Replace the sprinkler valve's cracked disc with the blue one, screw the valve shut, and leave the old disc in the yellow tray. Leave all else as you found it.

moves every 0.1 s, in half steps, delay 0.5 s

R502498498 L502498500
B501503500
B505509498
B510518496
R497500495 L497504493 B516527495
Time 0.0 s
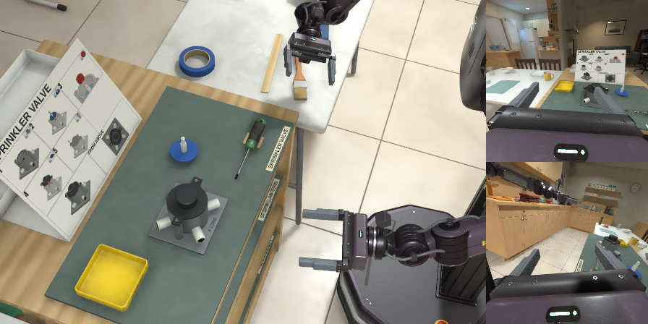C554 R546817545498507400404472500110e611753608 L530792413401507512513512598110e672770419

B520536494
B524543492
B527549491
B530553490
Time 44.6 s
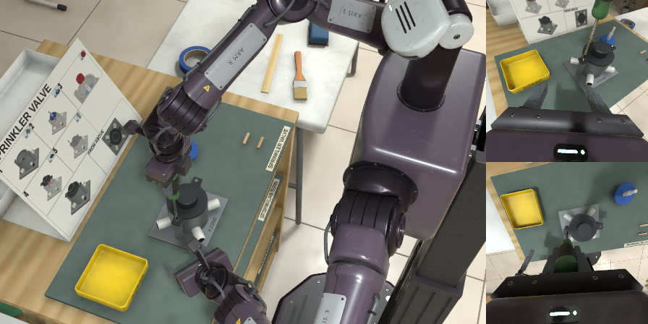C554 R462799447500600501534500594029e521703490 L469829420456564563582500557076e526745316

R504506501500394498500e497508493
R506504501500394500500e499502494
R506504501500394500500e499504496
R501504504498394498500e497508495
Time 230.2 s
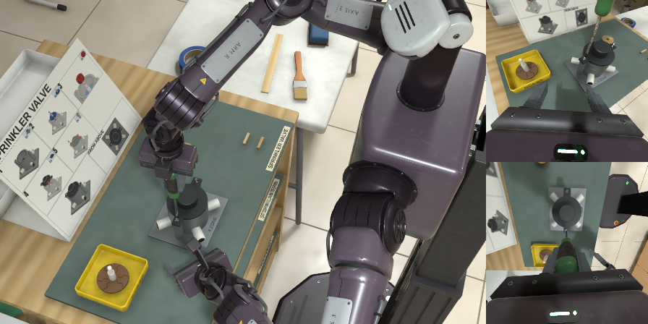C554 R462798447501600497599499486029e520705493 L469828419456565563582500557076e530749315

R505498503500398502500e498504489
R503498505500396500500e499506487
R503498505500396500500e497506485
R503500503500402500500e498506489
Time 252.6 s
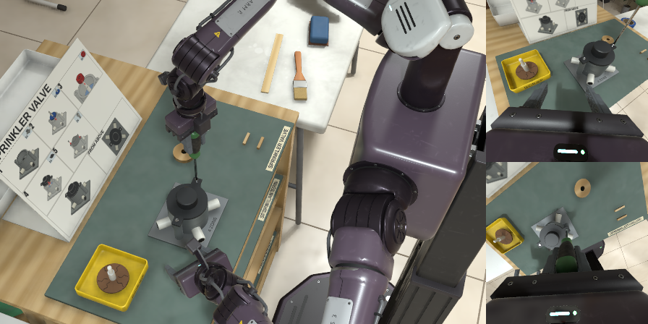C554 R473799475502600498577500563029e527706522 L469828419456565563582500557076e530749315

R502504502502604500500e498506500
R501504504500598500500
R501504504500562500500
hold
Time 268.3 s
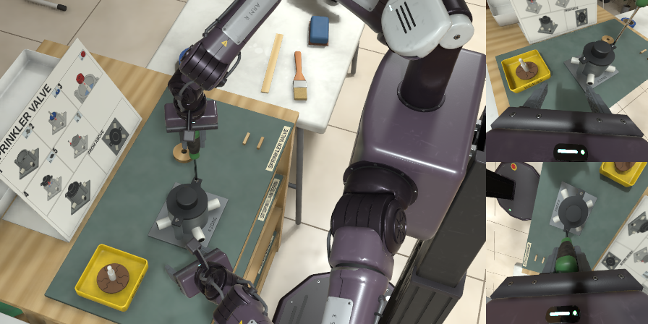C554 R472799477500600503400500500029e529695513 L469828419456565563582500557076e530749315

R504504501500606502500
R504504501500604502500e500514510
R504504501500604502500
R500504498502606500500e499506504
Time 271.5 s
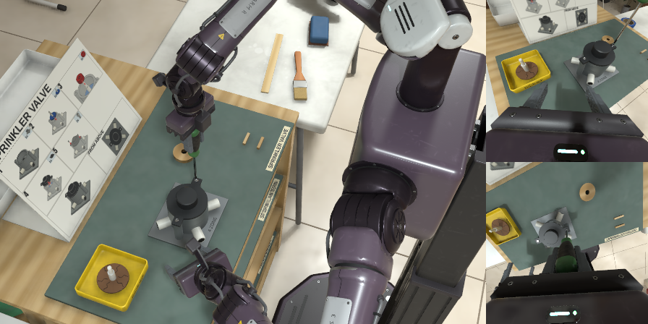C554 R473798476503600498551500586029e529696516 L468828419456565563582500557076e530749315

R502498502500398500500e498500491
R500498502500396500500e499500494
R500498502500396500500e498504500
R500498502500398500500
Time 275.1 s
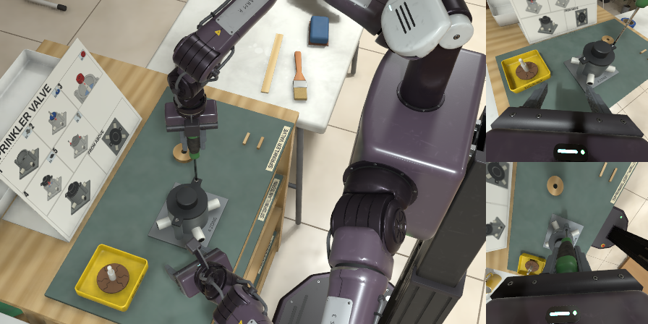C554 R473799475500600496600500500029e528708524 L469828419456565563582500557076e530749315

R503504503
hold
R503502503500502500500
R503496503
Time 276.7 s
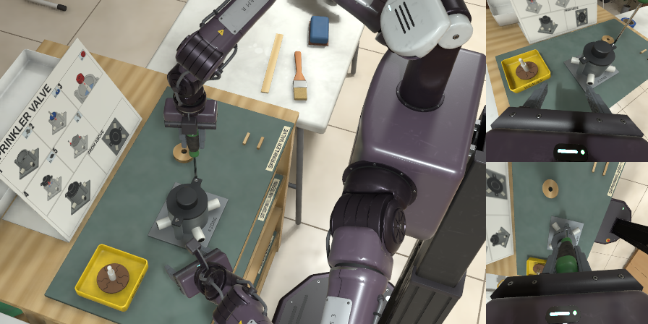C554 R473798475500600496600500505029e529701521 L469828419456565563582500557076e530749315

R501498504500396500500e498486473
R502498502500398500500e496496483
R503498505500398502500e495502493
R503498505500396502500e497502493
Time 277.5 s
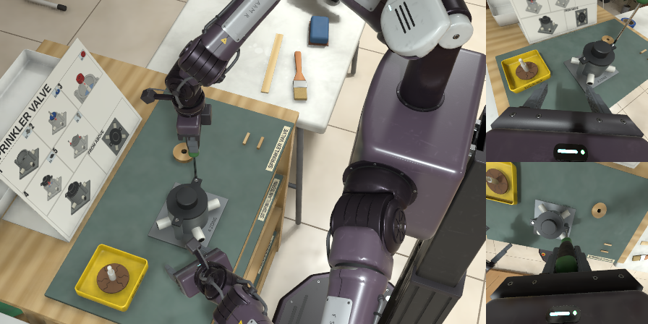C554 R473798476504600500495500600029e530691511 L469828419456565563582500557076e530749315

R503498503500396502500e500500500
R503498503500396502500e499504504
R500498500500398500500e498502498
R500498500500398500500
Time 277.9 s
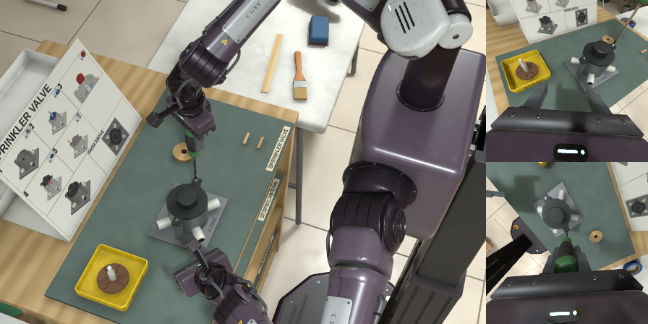C554 R473798477502600502426500567029e530691511 L469828419456565563582500557076e530749315

R500500500500404500500
R502508500500440500500
R502512500500486500500
R504510501500540500500
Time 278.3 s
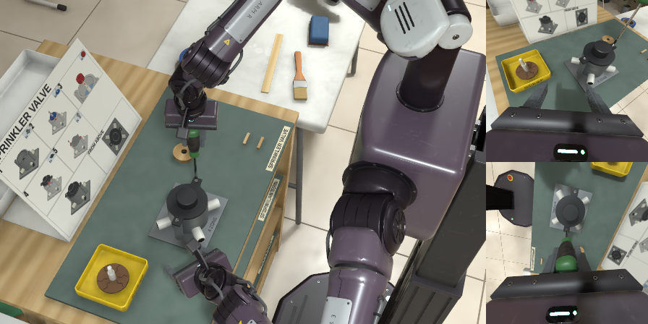C554 R473798477500600503400499505029e530691511 L468828419456565563582500557076e530749315

R503504503500582500500
R507504506498602502500
R507504506498606502500
R504504501500606500500
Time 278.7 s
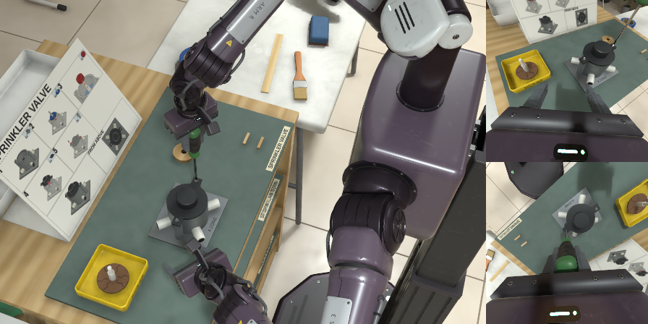C554 R472799476498600502423500436029e531688509 L469828419456565563582500557076e530749315

R504504501500606500500
R504504501500606500500
R506504501500606502500
R506504501500606502500
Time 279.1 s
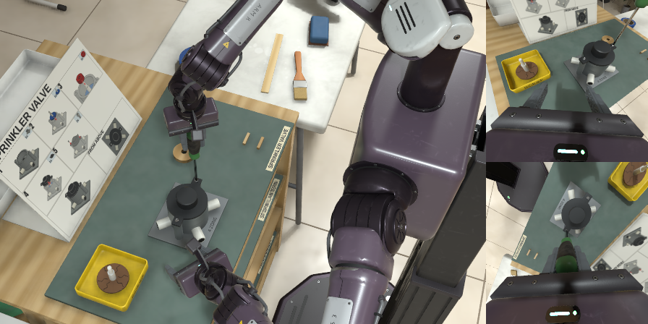C554 R472799477499600503402500480029e529692512 L469828419456565563582500557076e530749315

R504504501500606502500e496522511
R502504500500606500500
R502504500500606500500
R502504500500606500500e497524514
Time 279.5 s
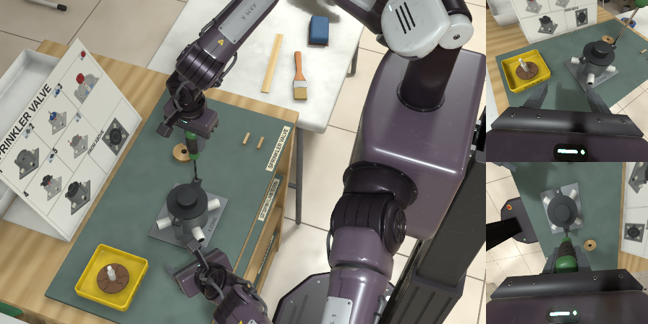C554 R473799477502600503412500547029e527699516 L469828419456565563582500557076e530749315

R504504501500606502500e500508508
R504504501500606502500
R500504502500606500500e499508504
R500504502500604500500
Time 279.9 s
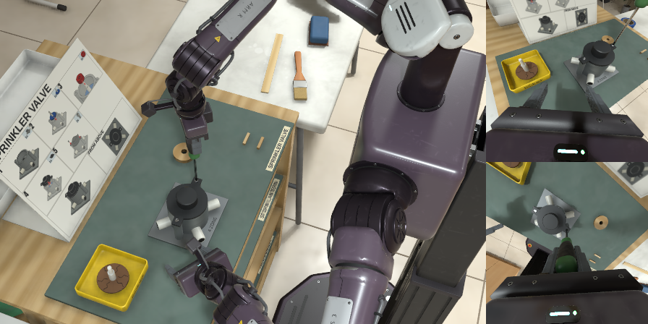C554 R473799476504600501480500598029e527704519 L469828419456565563582500557076e530749315

R500504500502604500500e500504502
R500504500502606500500
R500504502500606500500e499508504
R499504504500606500500e501504504
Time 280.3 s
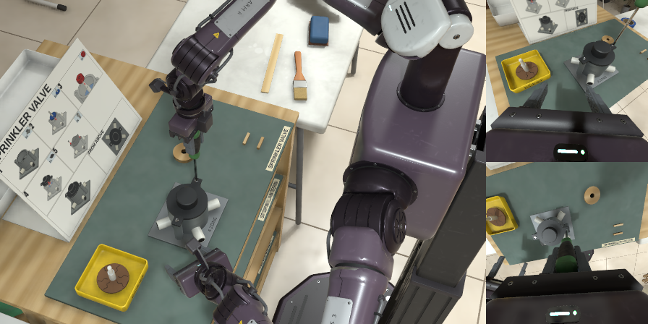C554 R473799476503600498556500583029e527707522 L469828419456565563582500557076e530749315

R499504504500606500500e500502500
R502504502502606500500e498504500
R502504502502598500500e498504500
R501504504500562500500
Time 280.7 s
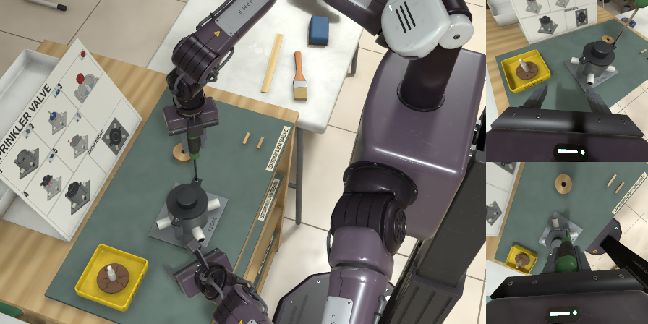C554 R473799475501600497598499520029e527708523 L469828419456565563582500557076e530749315

R502504502500524500500
hold
hold
R503496503
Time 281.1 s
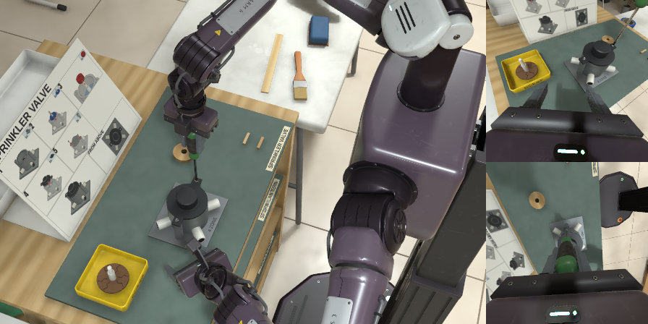C554 R472799475499600497583499445029e527708524 L469828419456565563582500557076e530749315

R505488503500494502500
R505486503500458502500e503482495
R506492501500418500500e501476486
R506496499500400500500e500474482
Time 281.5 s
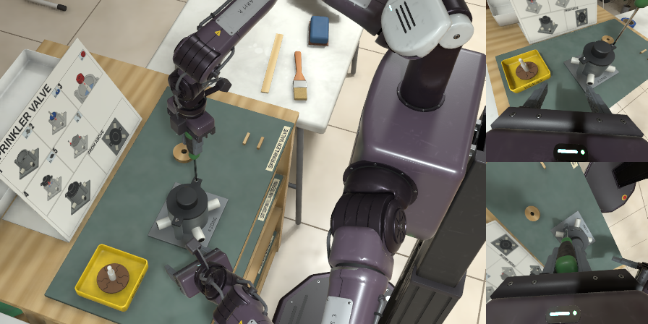C554 R472799475498600498565499424029e527709524 L469828419456565563582500557076e530749315

R504498499500396500500
R506498501500396502500
R505498503500398502500e503474478
R503498503500398500500
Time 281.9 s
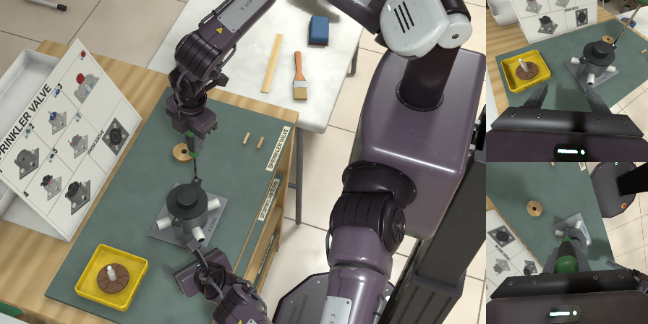C554 R472798476498600497580500440029e528707524 L468828419456565563582500557076e530749315

R503498503500396500500
R506498501500396502500
R508498502500398502500e504470470
R507498504500398502500e503474468
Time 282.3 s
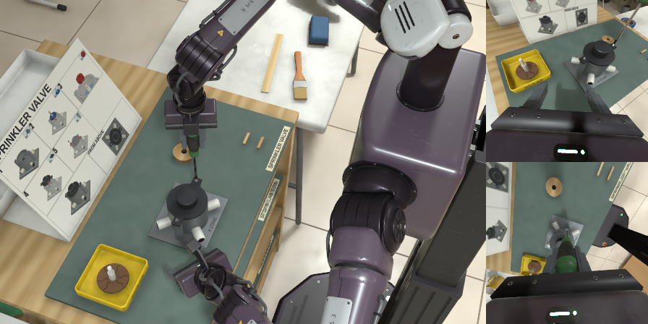C554 R473798475501600496599500515029e528701521 L468828419456565563582500557076e530749315

R501498504500398500500e498490479
R501498504500396500500e494502490
R501498504500396500500e495504495
R502500502500396500500
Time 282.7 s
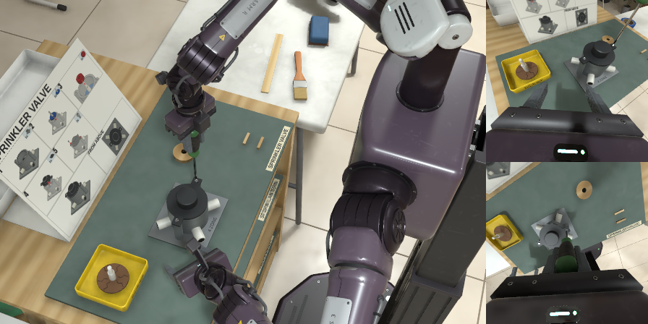C554 R473798475503600498560500580029e529696516 L468828419456565563582500557076e530749315

R503500503500402500500e498500491
R505496503500426502500
R501498504498452500500
R502498502500464500500e497504497
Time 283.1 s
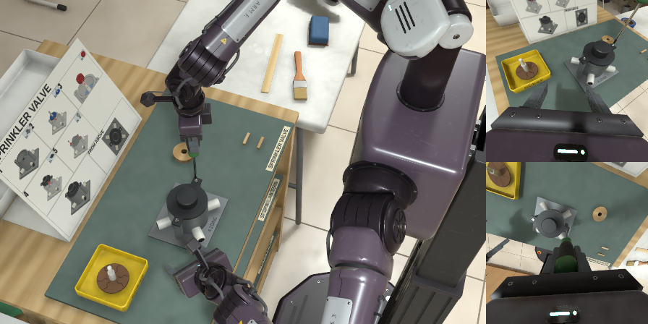C554 R473798476503600501485500599029e530692512 L468828419456565563582500557076e530749315

R502498500500466500500e495510503
R502498500500466500500
R502498500500466500500
R502498500500466500500e498502500
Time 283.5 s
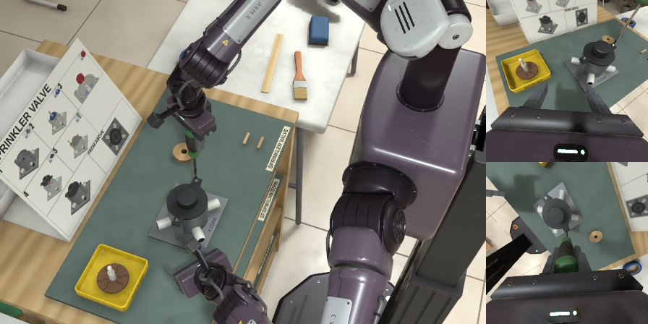C554 R473798476502600502433500574029e530691511 L469828419456565563582500557076e530749315

R505498503500466502500
R505498503500466502500e498504502
R502498502500466500500
R500498500500466500500
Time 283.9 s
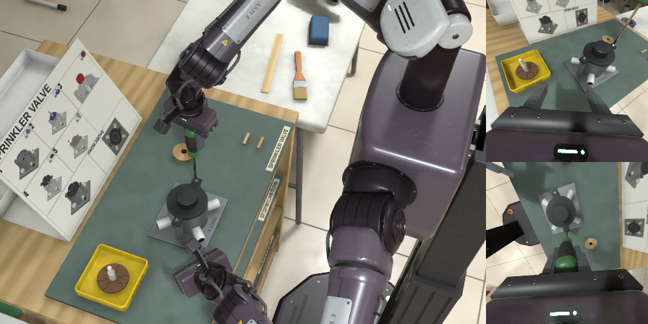C554 R473798477502600503415500553029e530691510 L468828419456565563582500557076e530749315

R500498500500462500500e497502495
R502498500500438500500e498506502
R502498502500416500500e499506504
R502498502500428500500
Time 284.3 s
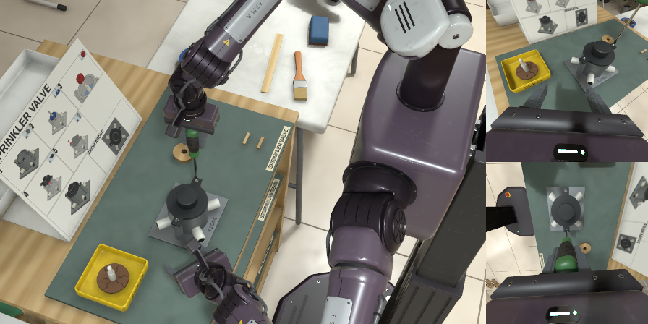C554 R473798477500600503403500525029e530691511 L469828419456565563582500557076e530749315

R502498500500452500500
R502498498500464500500
R502498500500466500500
R502498500500466500500
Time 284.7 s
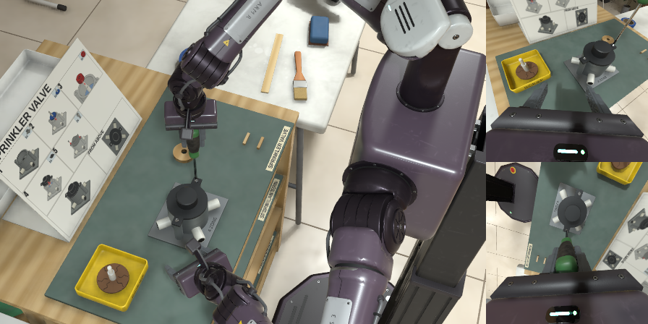C554 R472798477499600503401500485029e530691511 L469828419456565563582500557076e530749315

R502500500500470500500
R506508501500482502500
R506514501500502502500
R503510505498546500500
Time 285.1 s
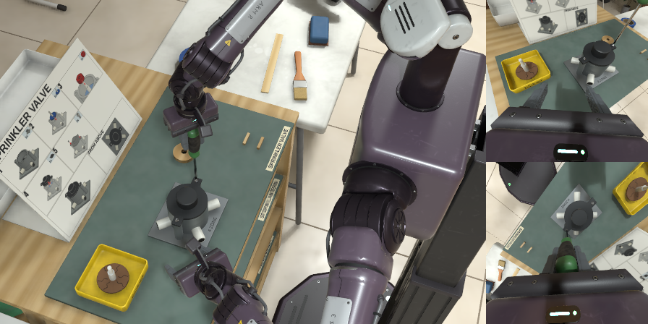C554 R472798476498600503414500450029e531690510 L469828419456565563582500557076e530749315

R503504505498588500500
R504504501500606500500
R504504501500610500500
R504504501500612500500
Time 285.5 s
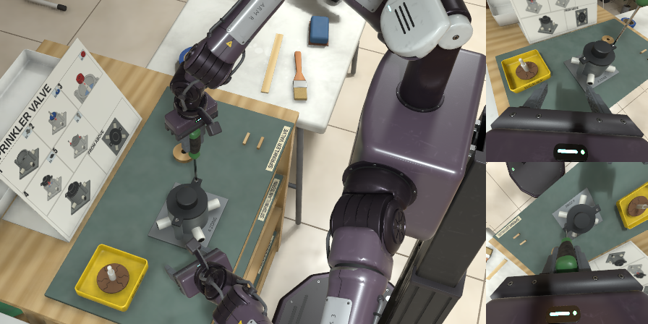C554 R472799476497600502424500436029e531688509 L469828419456565563582500557076e530749315

R505504503498608502500
R505504505498582502500
R504504501500554502500
R502504502500542500500
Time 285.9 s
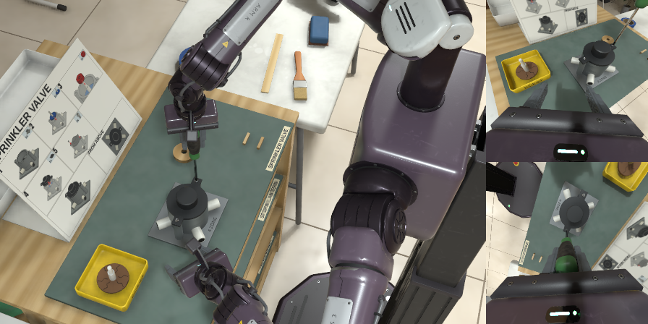C554 R472800476500600504400500493029e529693512 L469828419456565563582500557076e530749315

R502504502500538500500
R503504503500538502500
R504504499502538502500
R504504499502538502500
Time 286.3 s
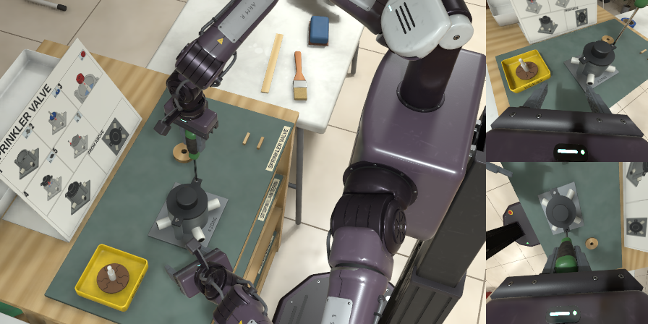C554 R473800477502600502416500554029e528699516 L469828419456565563582500557076e530749315

R502504502500538500500
R500504502500538500500e498502498
R500504502500538500500
R503504503500538502500
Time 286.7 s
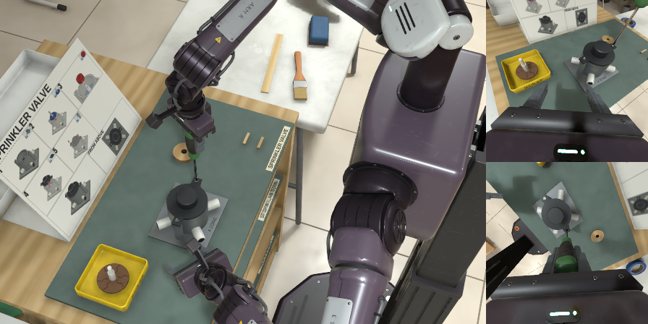C554 R473800477503600502438501578029e527702518 L469828419456565563582500557076e530749315

R503504503500542502500
R504504499502568502500
R500504498502592500500e496522509
R500504502500578500500e497510503
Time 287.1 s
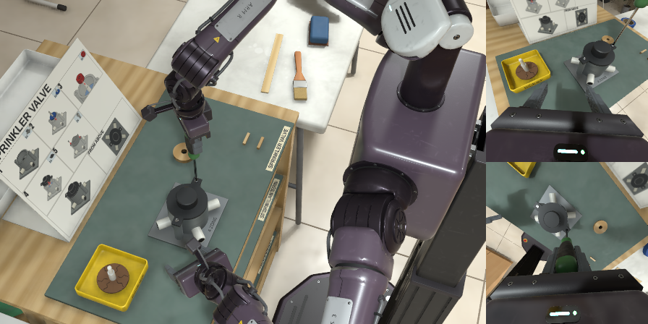C554 R473800476504600501462501592029e527703518 L469828419456565563582500557076e530749315

R503504503500554502500e500502502
R504504501502542502500
R504504501502538502500
R500504502500538500500
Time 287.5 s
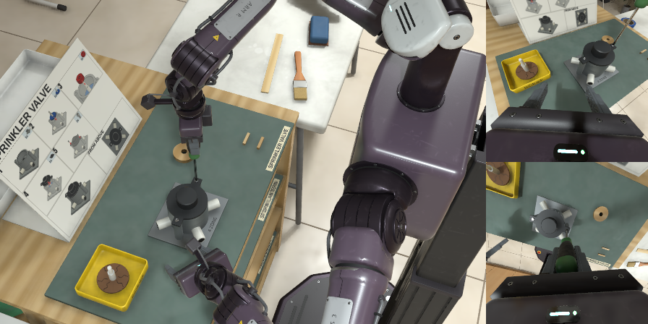C554 R473800476504600500504500600029e526706520 L469828419456565563582500557076e530749315

R500504502500542500500e498506500
R500504502500568500500e502496500
R502504500502594502500
R500504500502594500500e501504504
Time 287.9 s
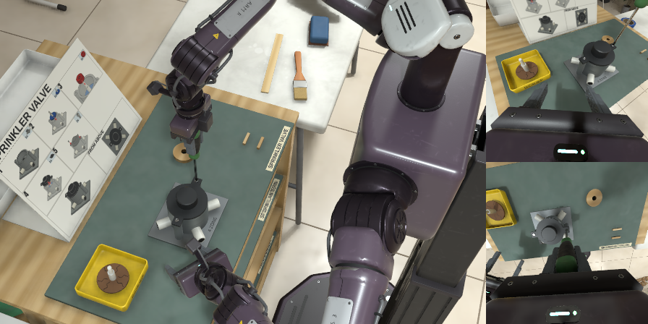C554 R473800476503600499543500590029e527707521 L469828419456565563582500557076e530749315

R500504502500582500500
R500504502500576500500e499508504
R501504504500576500500e502500502
R501504504500576500500
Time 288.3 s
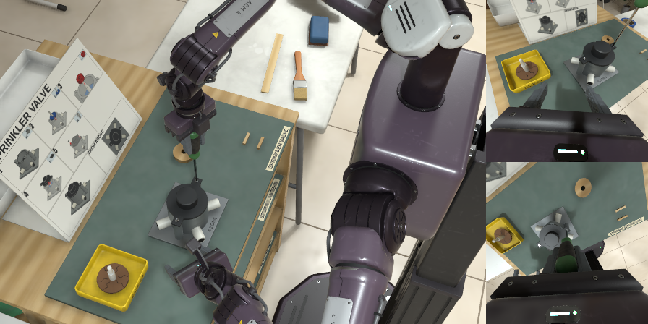C554 R473800475503600497577500564029e527707522 L469828419456565563582500557076e530749315

R502504500502576500500
R502504500502576500500e498504500
R501504504500576500500e500496498
R501504504500576500500
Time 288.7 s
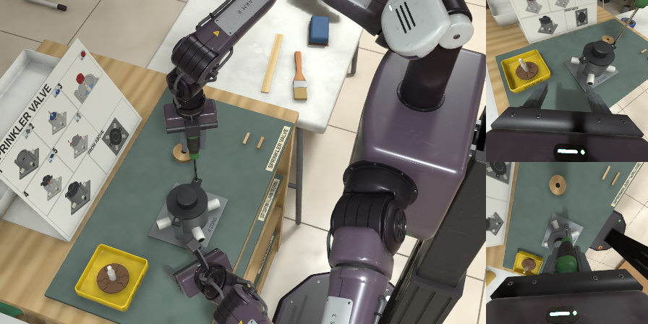C554 R473800475501600496600499509029e527708523 L469828419456565563582500557076e530749315

R501504504500572500500e498508502
R502504502500548500500
hold
R503504503
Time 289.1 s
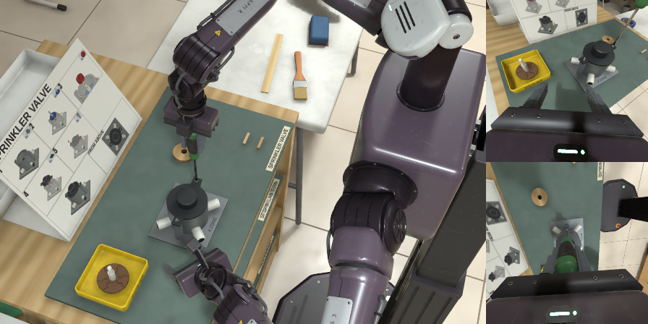C554 R472800475499600497590499456029e527709524 L469828419456565563582500557076e530749315

hold
R503504503500512500500
R502504502500538500500e498506500
R502504502500558500500e499494494
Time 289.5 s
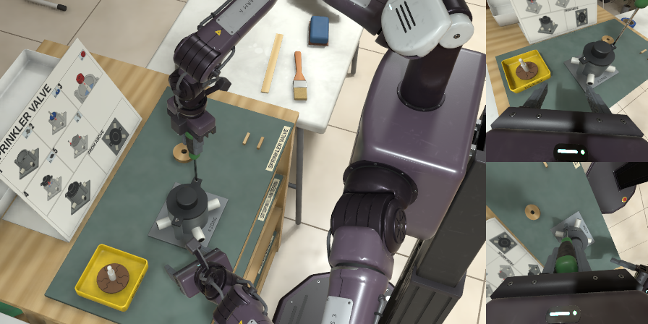C554 R472800475498600497567499426029e527709524 L469828419456565563582500557076e530749315

R503504503500546500500
R503504503
hold
hold
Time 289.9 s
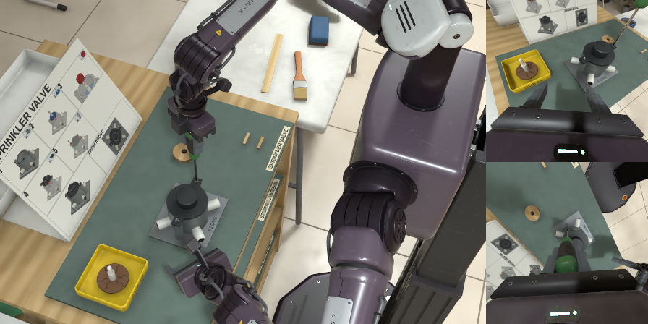C554 R472800475498600497563499422029e527709524 L469828419456565563582500557076e530749315

R503490505498498500500
R507478504498486502500
R519466506496466507500
R532466513493448513500e539472545 L506496501500500500480
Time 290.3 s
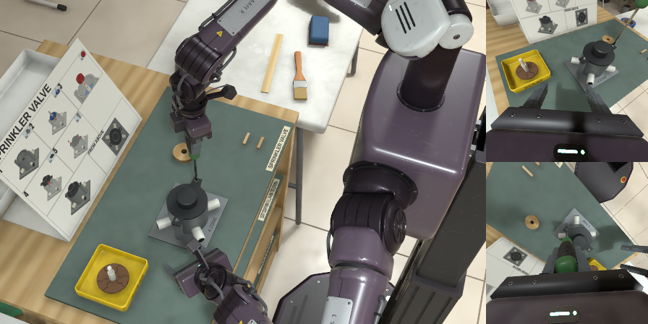C554 R472800475497600498544500410029e527708524 L469828419456565563582500557076e530749315

R542474523488440518500e559480570 L510492510502504500500
R551484531485436523500e574496585 L516486522502510502500
R547492539483434523500e583508588 L524474542503520503500
R543494540483432523500e586512576 L533464558508526502500
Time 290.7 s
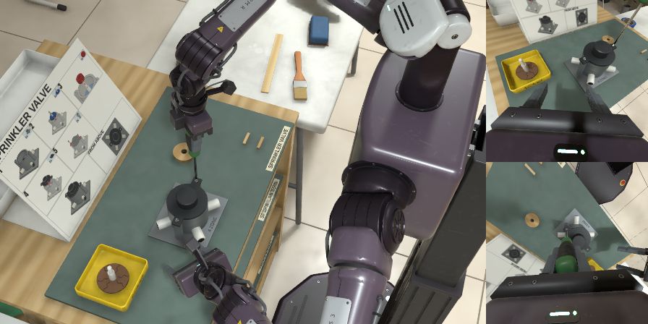C554 R472798476497600497548499413029e528707525 L468828419456565563582500557076e530749315

R541496537484434527500 L541458568510532502500
R543500538485436532500 L544456573510536502500
R545508540484438535500 L546456580510536502500
R545512540485440540500 L547456584510536502500
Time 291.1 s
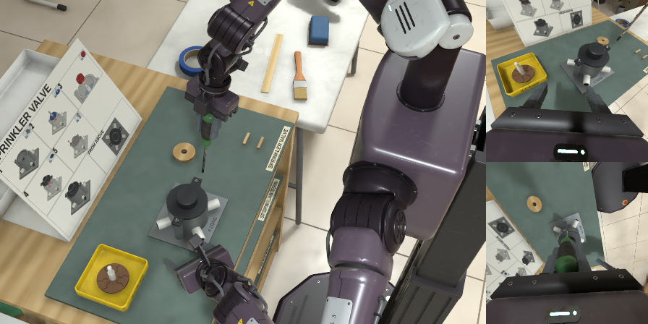C554 R482792481486598483584503447029e541703540 L471826422459564566585500553072e530749315

R543520540484444544500 L546460590510536502500
R543524538486448548500 L545466596510536502500
R539532537485450552500e599568517 L544472598510536502500
R539540537484454556500e587564504 L542474599512534501500
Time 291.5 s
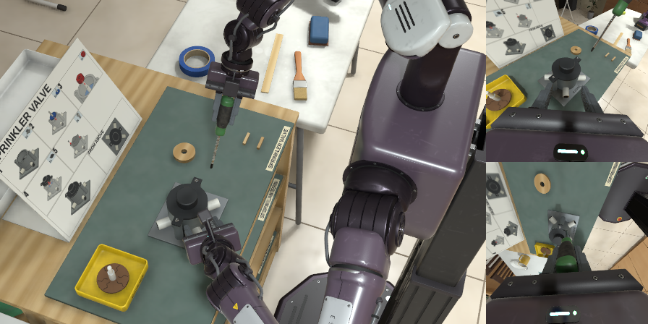C554 R489792488479592465598517486029e562708556 L478819436474559577594499533056e529755318

R533548538482456557500e556546498 L540480601510530500500
R527548535482458557500e522532501 L540486601510530500500
R518546532484460554500e487526501 L535492602510528500500
R511542527486464548500e467526499 L531496601511524498500
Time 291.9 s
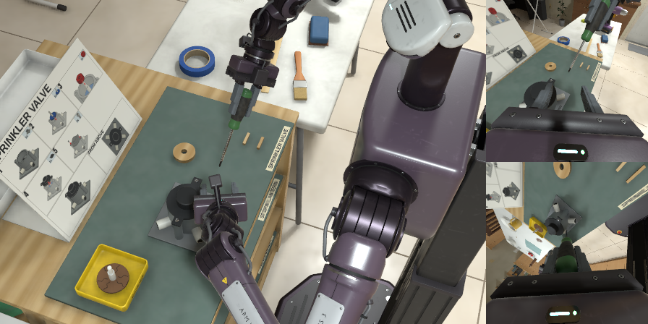C554 R498796497470578445585548522029e586719564 L488810455495552585600499507056e523771328

R507530516490474537500 L529498594509522498500
R504518509493484523500 L527500582508520500500
L520498558506514501500
R503500497500498502500 L513498534504508501500
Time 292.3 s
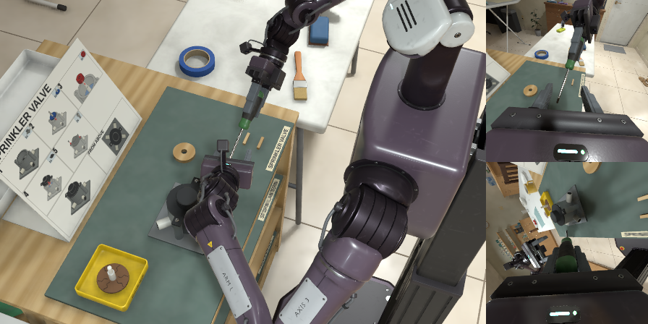C554 R506808506464552422541584537029e599730565 L498806481518544588598500480056e514784348

L506498511
hold
hold
hold
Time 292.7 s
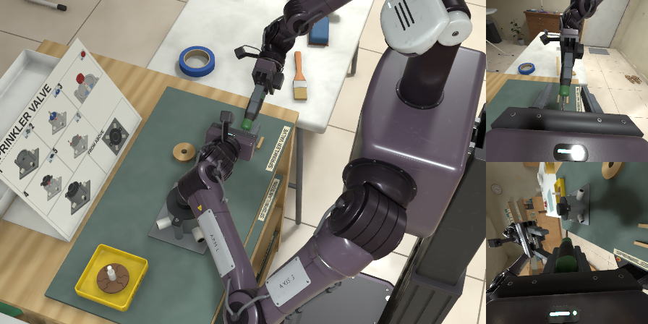C554 R507814511468537413513593535029e594735565 L504806501533539586593501464056e506788369

hold
hold
R501496496 L501498496
R499496494 L499498494
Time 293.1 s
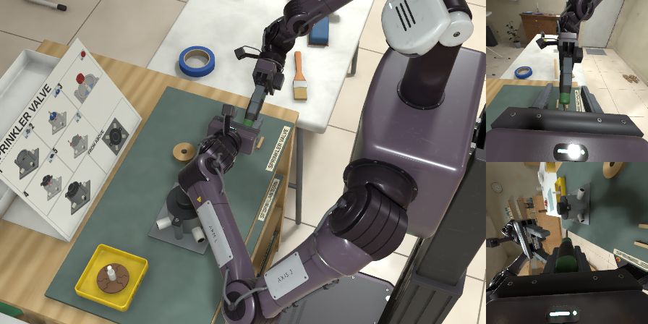C554 R507814510468537413513593535029e593735565 L505806504535538586592502462056e505788375

hold
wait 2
L506504510
L509508522500500498500
L513512534
